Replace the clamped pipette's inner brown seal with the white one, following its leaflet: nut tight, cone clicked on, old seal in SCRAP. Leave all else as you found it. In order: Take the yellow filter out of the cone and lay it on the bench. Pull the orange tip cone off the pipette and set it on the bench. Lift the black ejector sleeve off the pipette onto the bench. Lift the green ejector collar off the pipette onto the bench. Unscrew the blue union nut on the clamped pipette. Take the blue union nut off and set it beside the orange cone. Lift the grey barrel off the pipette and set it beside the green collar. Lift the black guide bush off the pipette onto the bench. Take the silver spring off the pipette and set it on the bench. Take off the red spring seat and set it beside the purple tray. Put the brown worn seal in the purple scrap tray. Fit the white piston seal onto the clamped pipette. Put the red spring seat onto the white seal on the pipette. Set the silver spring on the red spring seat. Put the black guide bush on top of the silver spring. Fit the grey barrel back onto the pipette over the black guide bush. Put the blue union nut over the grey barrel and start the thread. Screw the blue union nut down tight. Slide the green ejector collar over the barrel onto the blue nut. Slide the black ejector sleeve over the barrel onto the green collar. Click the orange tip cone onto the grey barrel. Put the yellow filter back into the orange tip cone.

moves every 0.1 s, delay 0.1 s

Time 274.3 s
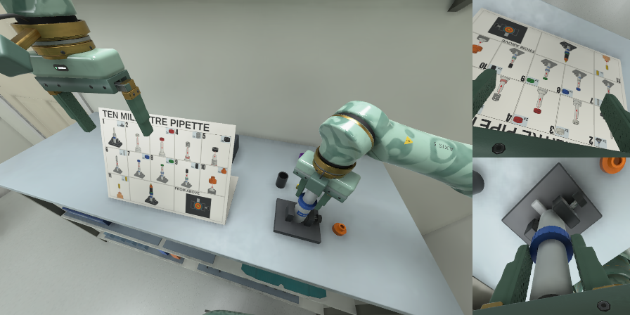C545 R545592300500600500562500422041e612551274 L443545312499600500401499512110e383499271

R499501499500559501500e498510502
R499501499500555501500e500504501
R499501499500534500500
R499501500500512500500
hold
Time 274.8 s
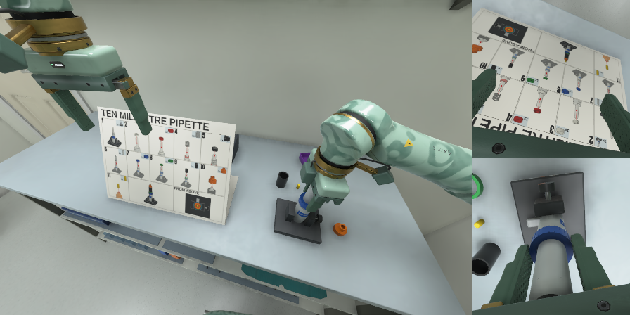C545 R545591300500600500482500402041e611554274 L443544311499600500401499512110e383499270

hold
R499501500500500500510
hold
hold
hold
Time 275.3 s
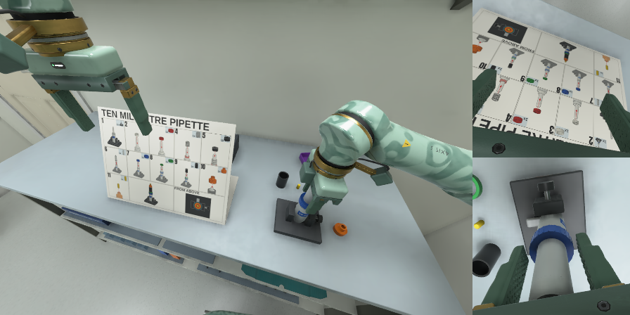C545 R545591300501600500482500402051e610554274 L443544311499600500401499512110e383499270

R500499499500496501500
R500499499500476501500
R500499500500454500500
R500498500500444500500
R500499499500442500500
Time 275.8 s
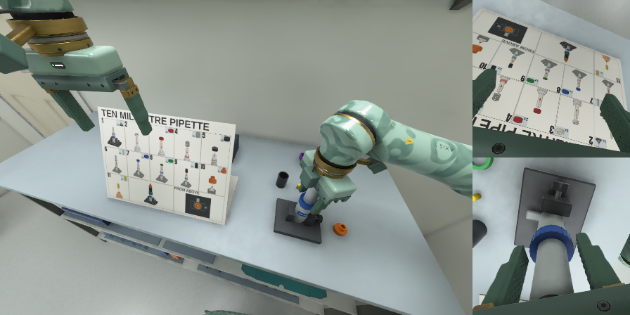C545 R545591300500600500528500404051e611551274 L443544311499600500401499512110e383499270

R500499499500442500500
R500499500500442500500
R500499500500442500500
R501499500500442500500
R501499499500442500500
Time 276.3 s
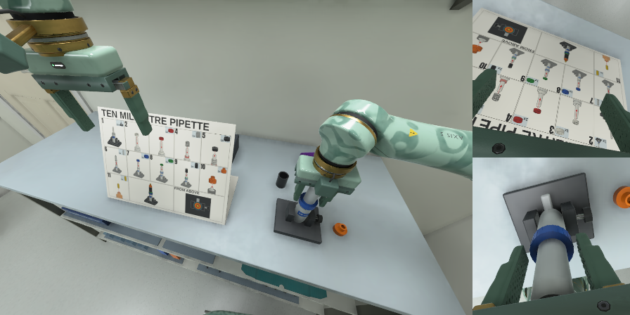C545 R545591300500600500599500483051e612543274 L443544311499600500401499512110e383499270

R500500499500442500500
R500500500500442500500
R500499500500442500500
R500499499500442501500
R500499499500442501500
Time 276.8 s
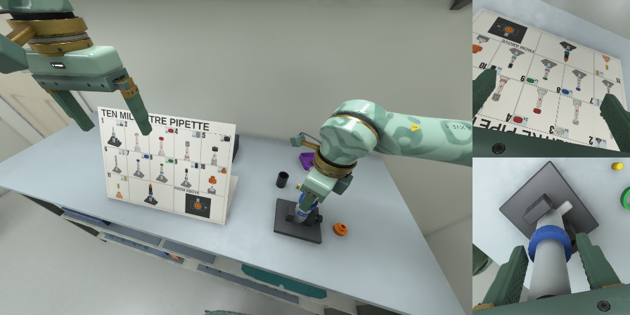C545 R545591300500600500559500581051e613535273 L443544311499600500401499512110e383499270

R500499500500442500500
R499500500500442500500
R499500500500442500500
R500499499500442500500
R501499499500442500500
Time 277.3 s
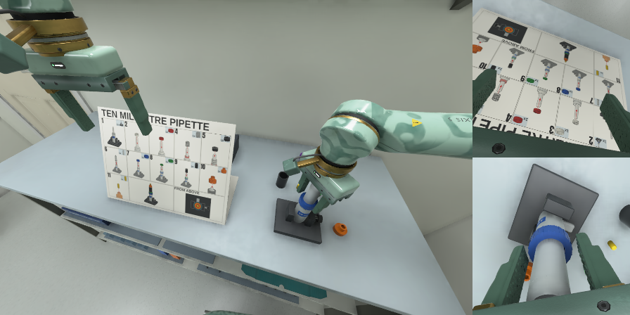C545 R545591300500600500454500589051e612530273 L443544311499600500401499512110e383499270

R500499500500442500500
R500499500500442500500
R500500499500446500460
R500499500500466500460
R500499499500488500460
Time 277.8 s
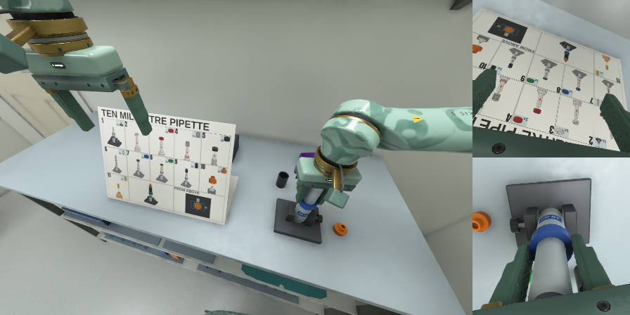C545 R545591300500600500400500506042e611524273 L443544311499600500401499512110e383499270

R500499499500499500490
R500499499500505500490
R500499499500525500490
R500500499500547500500
R500500499500556500500
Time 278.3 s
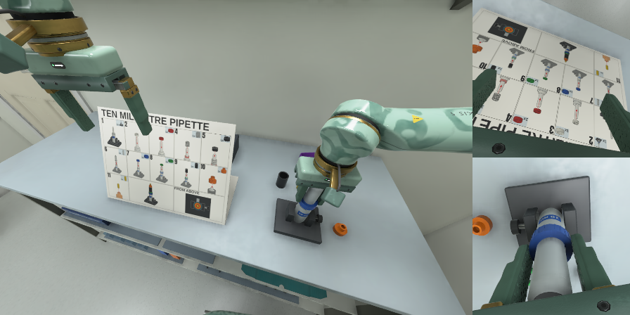C545 R545591300500600500404500527042e611525273 L443544311499600500401499512110e383499270

R500500499500558500500
R500500499500558500500
R500500499500558500500
R500500500500558500500
R500500500500558500500
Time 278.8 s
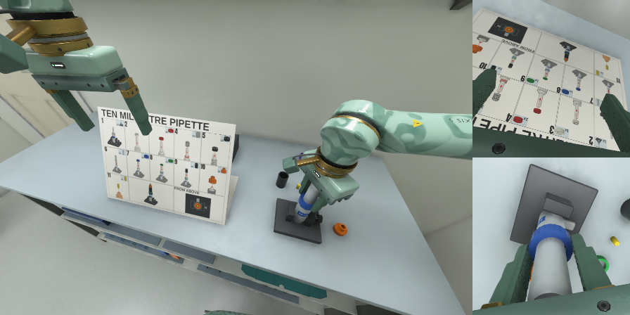C545 R545591300500600500481500598042e612530273 L443544311499600500401499512110e383499270

R500500500500558500500
R500500500500559500500
R500500500500558500500
R500500500500558500500
R500500500500558500500
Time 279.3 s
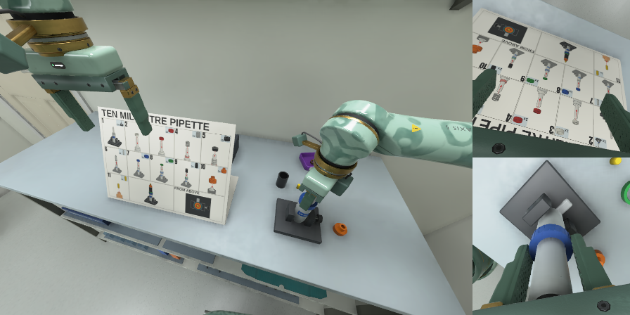C545 R545591300500600500579500561042e613536273 L443544311499600500401499512110e383499270

R500500500500558500500
R501500500500559500500
R501500500500559500500
R501500500501558500500
R501500500501558500500
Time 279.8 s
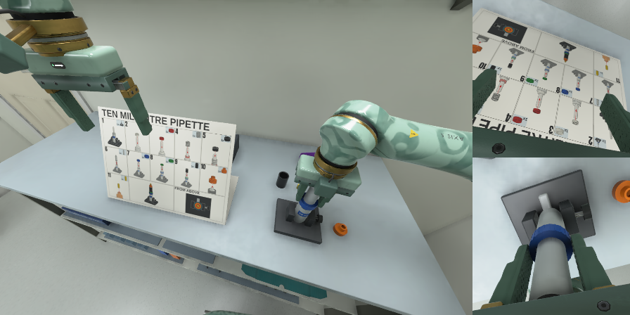C545 R545591300500600500590500455042e613543274 L443544311499600500401499512110e384499270

R501500500500558500500
R501500500500558500500
R502500500500558500500
R502500500500554500500
R502500499500534500500
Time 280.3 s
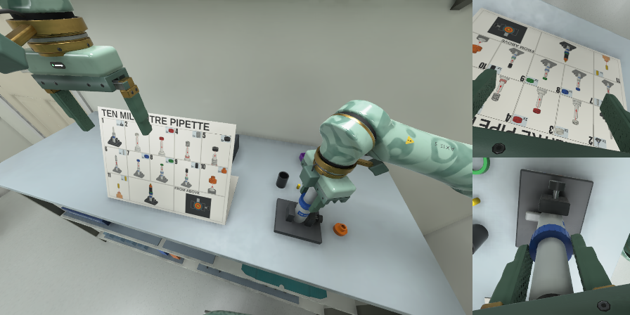C545 R545591300500600500501500400042e612551274 L443544311499600500401499512110e384499270

R502500499500512500500
hold
hold
R502500499500499499510
hold
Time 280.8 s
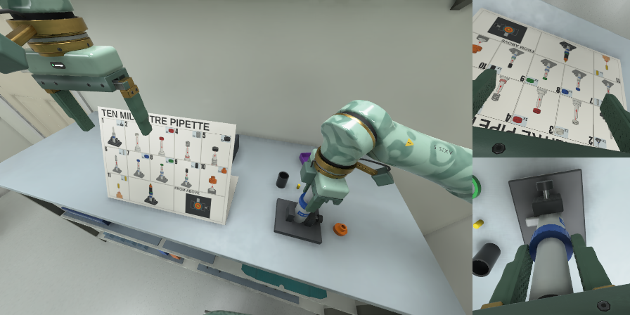C545 R545591300499600500481500402042e611554273 L443545311499600500401499512110e384499270

hold
hold
R499499500500496500500
R499499500500475500500
R500498500500453500500
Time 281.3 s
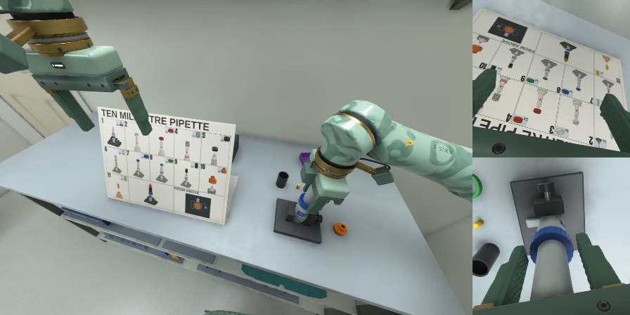C545 R545591300500600500489500401052e611553274 L443544311499600500401499512110e383499270

R500499499500444500500
R500499499500442500500
R500499500500442500500
R500499500500442500500
R500499499500442500500
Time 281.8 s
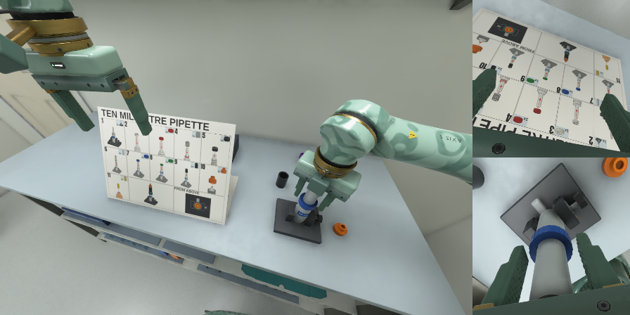C545 R545591300500600500582500442052e612545274 L443544311499600500401499512110e383499270

R500499499500442501500
R500499500500442501500
R500499500500442500500
R500500500500442500500
R499500500500442500500
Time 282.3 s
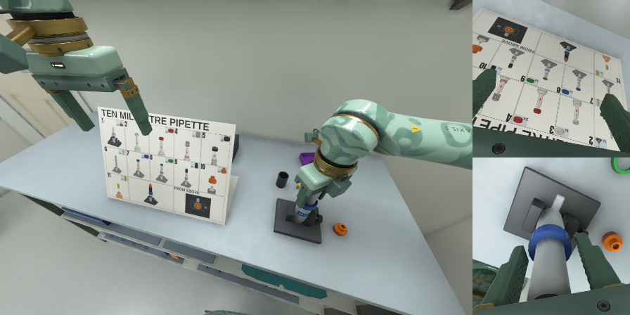C545 R545591300500600500588500548052e613537273 L443544311499600500401499512110e383499270

R500499500500442500500
R500499499500442500500
R500499499500442501500
R500499500500442501500
R500499500500442500500
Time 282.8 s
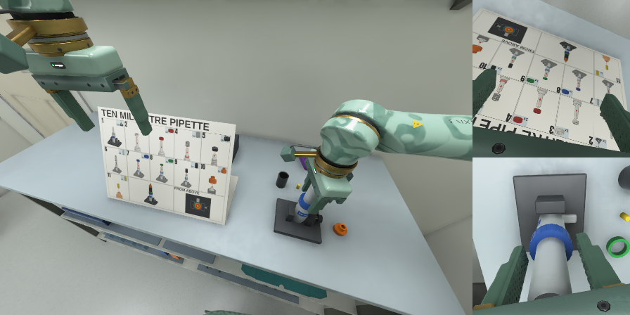C545 R545591300500600500496500600052e613531273 L443544311499600500401499512110e383499270

R499499500500442500500
R500499499500442500500
R500500499500442500500
R500500500500442500500
R500499500500446500460
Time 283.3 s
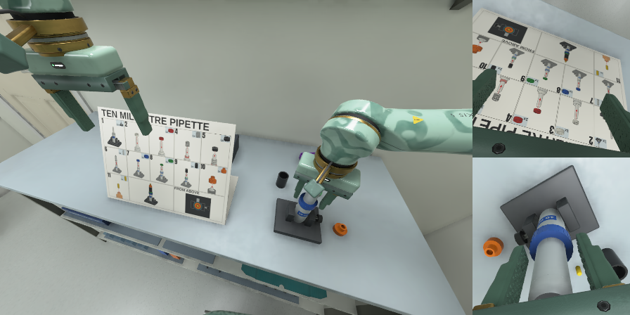C545 R545591300500600500409500541052e612526273 L443544311499600500401499512110e383499270

R500499499500467500460
R500499500501488500460
R500499500500498500490
R500499500500505500490
R500499500500525500490
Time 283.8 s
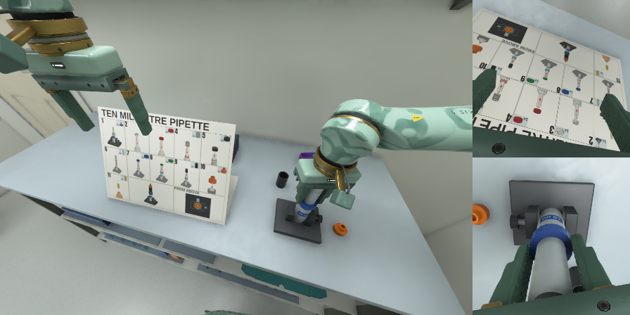C545 R545591300500600500400500502042e611524273 L443544311499600500401499512110e383499270

R500500500500547500500
R500500500500557500500
R500500500500558500500
R500500500500558500500
R500500500500558500500
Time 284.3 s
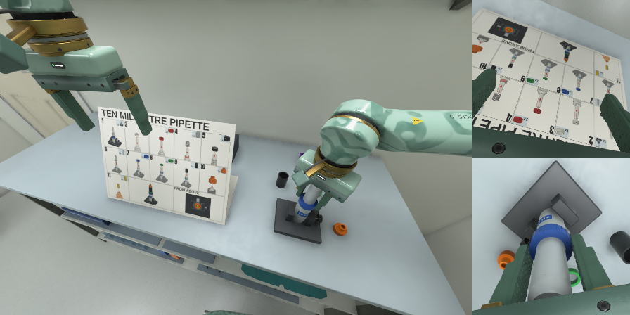C545 R545591300500600500441500581042e612527273 L443544311499600500401499512110e383499270

R500500500500558500500
R500500500500558500500
R500500500500558500500
R500500500500558500500
R500500500500558500500
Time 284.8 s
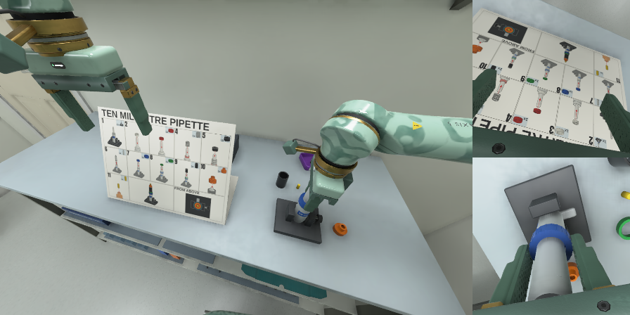C545 R545591300500600500546500589042e613533273 L443544311499600500401499512110e383499270

R500500500500558500500
R500500500500558500500
R500500500500559500500
R500500500500559500500
R500500500500558500500
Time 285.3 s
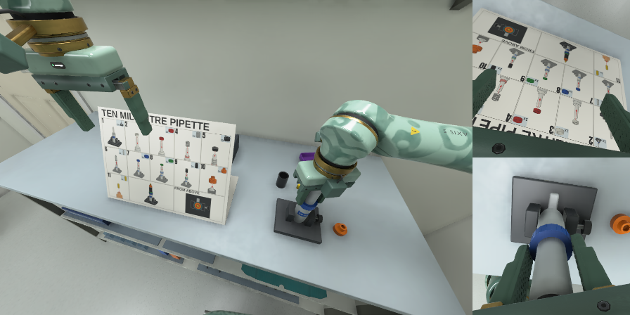C545 R545591300500600500600500498042e613540274 L443544311499600500401499512110e383499270

R500500500500558500500
R500500500500558500500
R500500500501558500500
R501500500501558500500
R501500500500558500500
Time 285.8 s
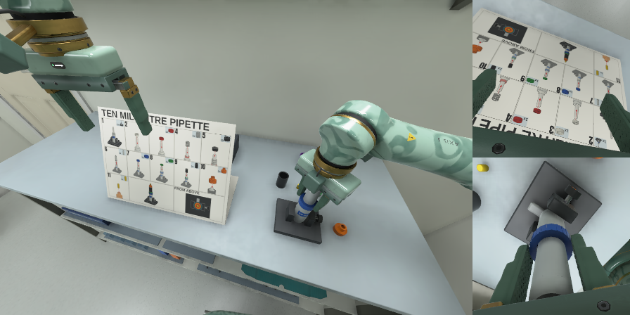C545 R545591300500600500543500410042e612547274 L443544311499600500401499512110e383499270

R501500500500554500500
R501500500500534500500
R501500500500512500500
hold
hold
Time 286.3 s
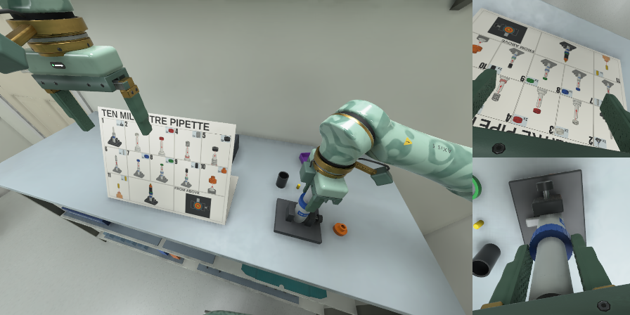C545 R545591300500600500481500402042e611553274 L443544311499600500401499512110e383499270

R501500500500499500510
hold
hold
hold
R499499499500487500500
R500499499500463500500
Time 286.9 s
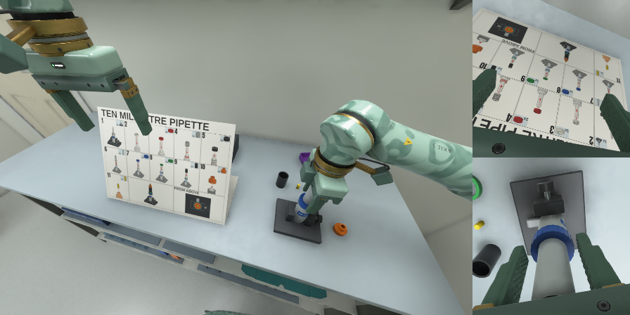C545 R545591300500600500481500402052e611553274 L443544311499600500401499512110e383499270

R500499499501447500500
R500498499501442500500
R500499500500442500500
R500499500500442500500
R500499500500442500500
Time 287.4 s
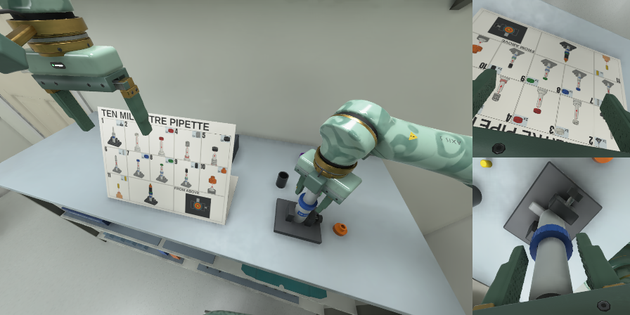C545 R545591300500600500567500426052e612545274 L443544311499600500401499512110e383499270

R500499499500442500500
R500499500500442500500
R500499500500442500500
R500499500500442500500
R500499499500442500500
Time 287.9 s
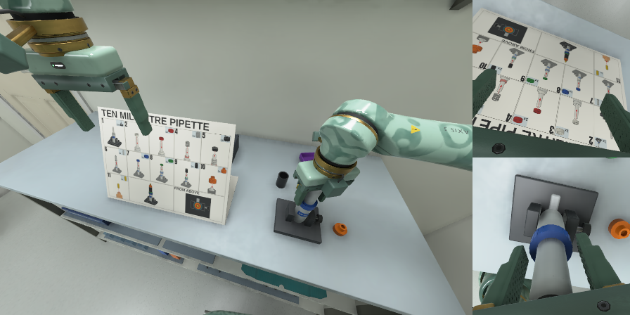C545 R545591300500600500596500527052e613538274 L443544311499600500401499512110e383499270

R500500499500442500500
R500500500500442500500
R500499500500442500500
R500499499500442500500
R500499499500442500500
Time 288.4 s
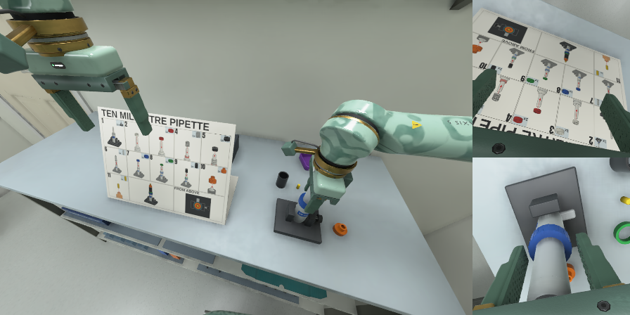C545 R545591300500600500519500598052e612531273 L443544311499600500401499512110e383499270

R500499500500442500500
R500499500500442500500
R500500499500442500500
R500499500500442500500
R500499500500442500500
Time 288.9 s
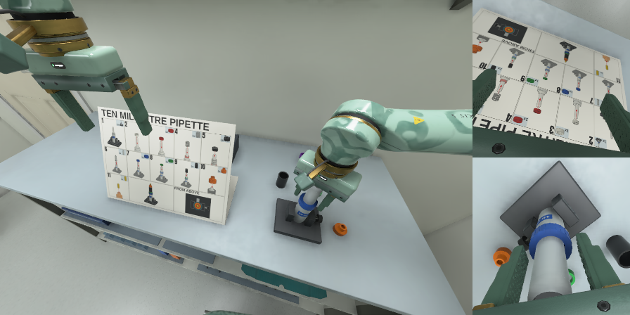C545 R545591300500600500420500560052e612526273 L443544311499600500401499512110e383499270

R500500499500455499460
R500500499500479499460
R500499500500495500460
R500499500500500500490
R500499500500513500490
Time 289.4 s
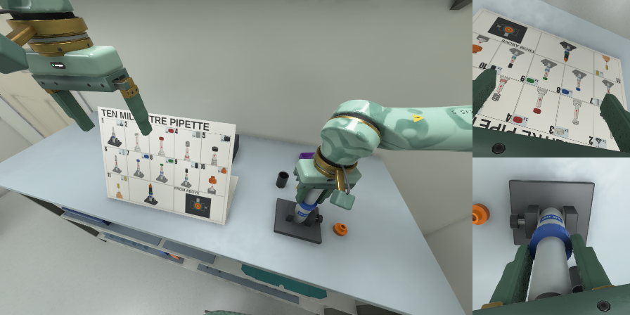C545 R545591300500600500400500501041e611523273 L443544311499600500401499512110e383499270

R500499500500536500490
R500499500500552500500
R500499500500556500500
R500499500500557500500
R500499500500557500500
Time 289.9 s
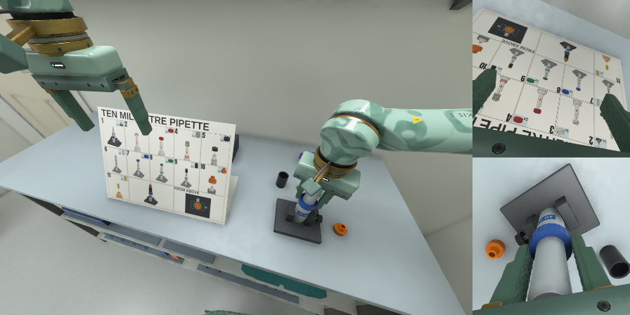C545 R545591300500600500423500564041e612526273 L443544311499600500401499512110e383499270

R500499500500557500500
R500500500500557500500
R500500500500556500500
R500500500500556500500
R500500500500557500500
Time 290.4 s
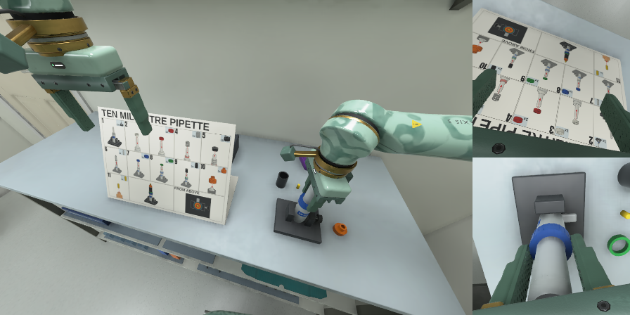C545 R545591300500600500520500598041e612532273 L443544311499600500401499512110e383499271

R500500500500557500500
R500500500501557500500
R500500500501557500500
R500500500500557500500
R500500501500556500500
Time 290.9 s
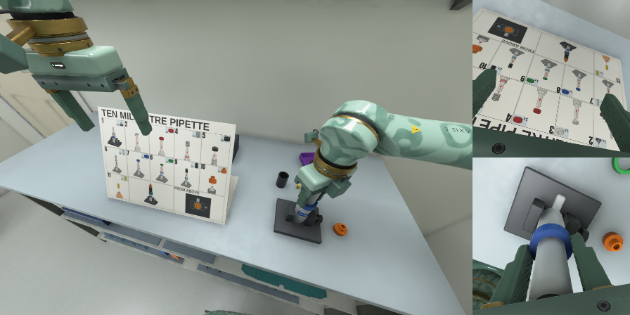C545 R545591300500600500596500527041e613538274 L443544311499600500401499512110e383499270

R500500501500556500500
R500500501501557500500
R500500500501557500500
R500500500500557500500
R501500500500544500500
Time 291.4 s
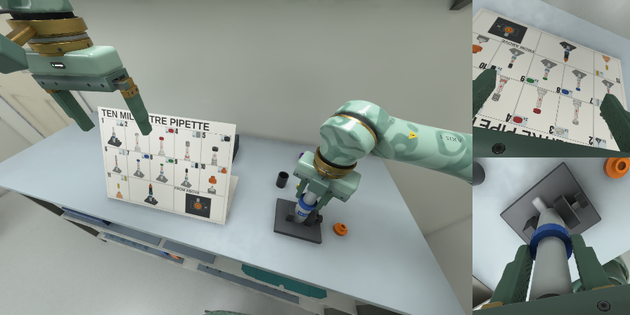C545 R545591300500600500570500428041e612545274 L443544311499600500401499512110e383499270

R501500500500521500500
hold
hold
R501500500500508500500
R501500500500516500500
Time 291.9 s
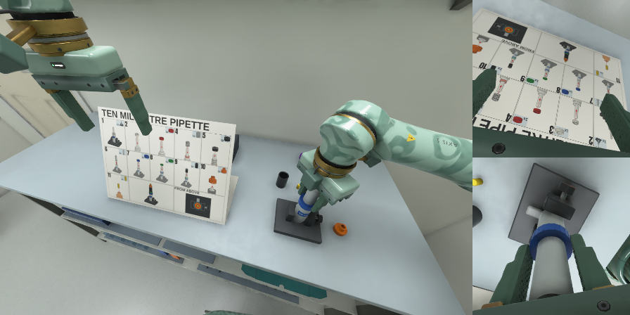C545 R545591300500600500536500407041e612548274 L443544311499600500401499512110e383499270

R501500500500518500500
R501500500500519500500
R500500499500519500500
R499500499500518500500
R500500499500512500500
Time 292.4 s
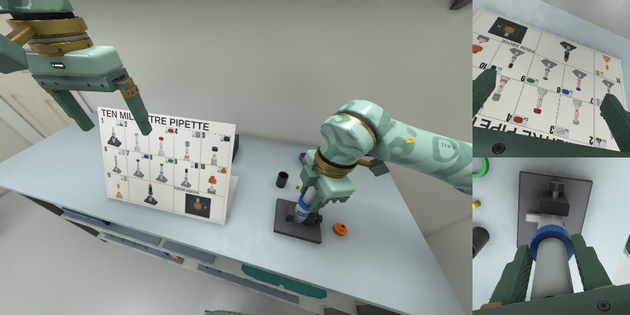C545 R545591300500600500505500400042e612550274 L443544311499600500401499512110e383499270

hold
hold
R500500499500505499500
R500500499500510499500
R500500499500512500500
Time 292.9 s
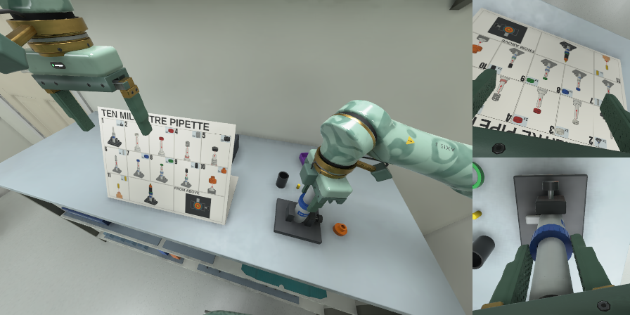C545 R545591300500600500492500400041e611551274 L443544311499600500401499512110e383499270

R500499499500511500500
R500499499500507500500
hold
hold
R500500499500502500517
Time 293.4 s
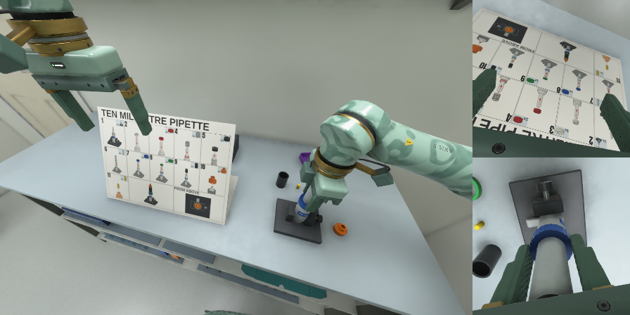C545 R545591300500600500480500402041e611552274 L443544311499600500401499512110e383499270

hold
hold
R500499500
R500496500500489500500
R500492500500469500500
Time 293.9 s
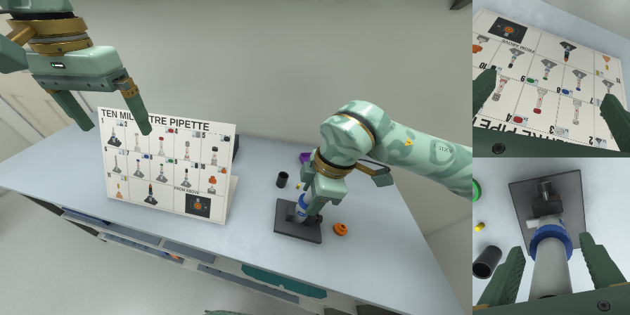C545 R545591300500600500480500402058e611552274 L443544311499600500401499512110e383499270

R502488502500456500500
R505486505500451500500
R510489511500451500500
R515493517500451500500
R519498521500450500500
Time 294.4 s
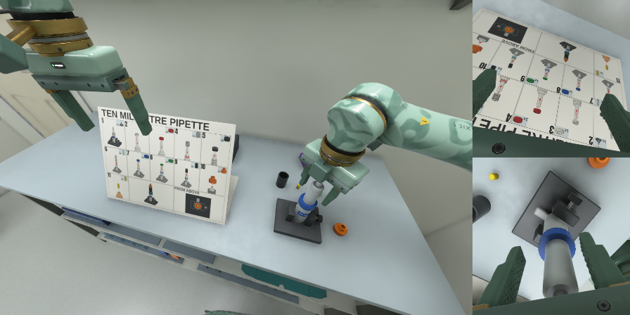C545 R548586303500600500561500421058e613543273 L443544311499600500401499512110e383499270

R522504522500450500500
R522509523500451500500
R521512522501451500500
R520515521501450500500
R519517520500450500500
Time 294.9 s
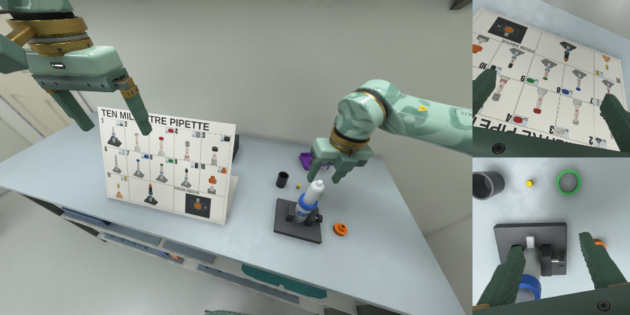C545 R560590316500600500600500503058e616537270 L443544311499600500401499512110e383499270

R517521518500451500500
R514525515501451500500
R511528511501450500500
R507530507501450500500
R504528504500451500500
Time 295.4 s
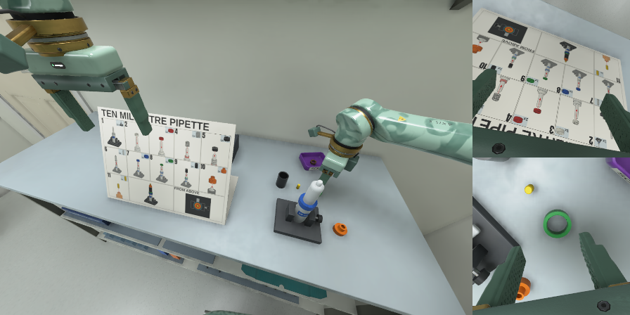C545 R568603324500600499556501583058e616539270 L443544311499600500401499512110e383499270

R503524502500451499500
R502519500501450500500
R500513500500450500500
R500507499500462500500
R500502500500482500500
